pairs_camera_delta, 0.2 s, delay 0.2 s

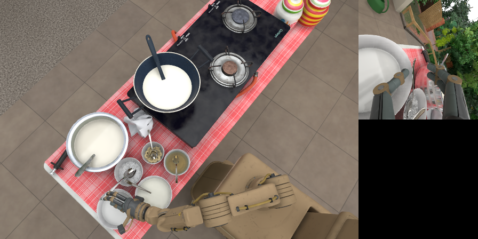R -244 288 917, -89 -14 43, -20 -72 -67, 33, tips 0 -24 122, 10 23 123, -10 23 123. Camera 1817, 2 -31 -95

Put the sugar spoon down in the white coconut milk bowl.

position x=+27 y=-7 z=-47 rotation rx=+0.0 ry=+0.1 rz=+0.1 grip=-1 index index_x=+0 index_y=+0 index_z=+0 middle middle_x=+0 middle_y=+0 middle_z=+0
